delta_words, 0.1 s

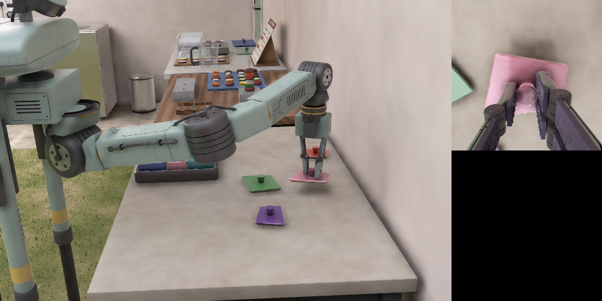R 209 520 1244, 0 100 0, 93 0 -36, 20. Base. Camera 1409, -1 35 94, 100 4 0

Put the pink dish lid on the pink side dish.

R left 27 up 43 away 10 cw 4 close 20 B500500500
